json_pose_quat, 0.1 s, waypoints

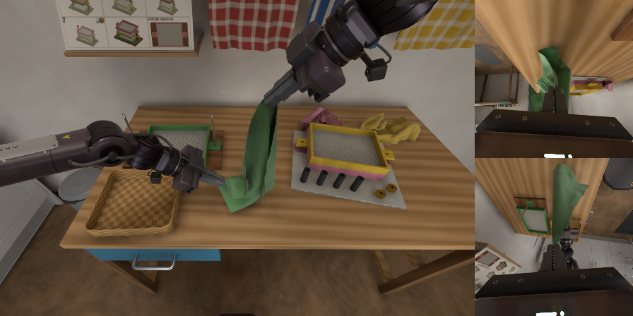R 482 -65 386, 21 57 -79, -97 0 -26, 2. L 480 50 131, 9 -77 -64, 99 0 14, 2. Base. Head 0 47. Camera 135 0 596, 68 0 -73, 0 -100 0
{"right": {"position": [0.482, -0.065, 0.386], "rotation": [0.298, -0.698, 0.639, 0.123], "gripper": 0.002}, "left": {"position": [0.480, 0.050, 0.131], "rotation": [0.342, 0.661, 0.617, -0.255], "gripper": 0.002}, "base": [0.000, 0.000, 0.000], "head": [-0.001, 0.820]}

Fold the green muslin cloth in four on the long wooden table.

{"right": {"position": [0.482, -0.065, 0.385], "rotation": [0.295, -0.699, 0.640, 0.120], "gripper": 0.000}, "left": {"position": [0.480, 0.050, 0.132], "rotation": [0.339, 0.664, 0.618, -0.249], "gripper": 0.040}, "head": [0.003, 0.826]}
